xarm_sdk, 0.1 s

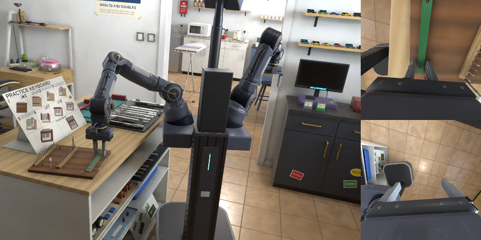R 285 -426 1109, 0 0 -100, 0 -100 0, 110. L -287 521 879, 0 0 -100, 16 99 0, 25. Base. Camera -1565 282 1544, 93 -8 -35, -6 -100 8
right.set_servo_cartesian([284.6, -425.8, 1108.8, -180.0, 0.0, 0.0])
right.set_gripper_position(850)
left.set_servo_cartesian([-287.0, 521.5, 879.1, -179.8, 0.3, 170.9])
left.set_gripper_position(197)
base.move(0.0, 0.0, 0.0)

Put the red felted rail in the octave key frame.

right.set_servo_cartesian([284.9, -425.9, 1108.7, -180.0, 0.0, 0.0])
left.set_servo_cartesian([-286.8, 522.0, 892.4, -179.9, 0.2, 170.9])
base.move(0.2, -0.1, 0.0)
